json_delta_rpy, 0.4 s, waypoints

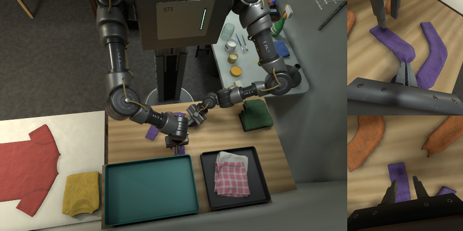R 523 -69 860, 8 1 -100, 1 -100 -1, 40. L 403 11 841, 29 -59 -75, -90 -44 1, 3. Base. Camera 734 -165 1831, -37 11 -92, 16 99 5

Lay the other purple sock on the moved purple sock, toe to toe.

{"right": {"position": {"x": 3.6, "y": 17.3, "z": -8.2}, "rotation": {"roll": -0.1, "pitch": -0.2, "yaw": 0.1}}, "left": {"position": {"x": -3.1, "y": 2.8, "z": -0.3}, "rotation": {"roll": -0.3, "pitch": -0.2, "yaw": -0.3}, "grip": 0.01}, "base": {"forward": 0.6, "left": 0.0, "turn_left": 0.0}}
